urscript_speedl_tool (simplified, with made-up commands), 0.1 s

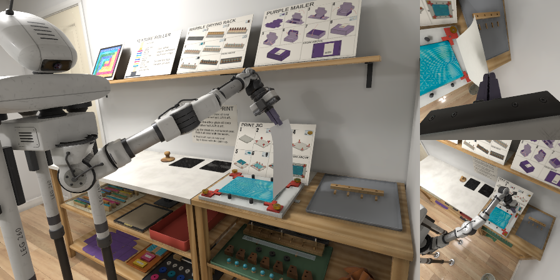R 258 193 1023, 47 82 -32, 68 -57 -46, 2. Base. Camera 1326, -2 23 97, 100 7 0

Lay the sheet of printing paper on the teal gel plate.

speedl(in_tool([0.015, -0.059, 0.074, 0.08, 0.04, -0.03]), a=5)
rq_move(255)
set_base([0.000, 0.000, 0.00])
